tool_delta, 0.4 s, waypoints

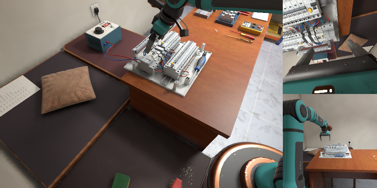R 61 398 586, -28 94 19, -55 0 -83, 110. Camera 1336, 1 79 61, 100 -1 0

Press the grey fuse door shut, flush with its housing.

done
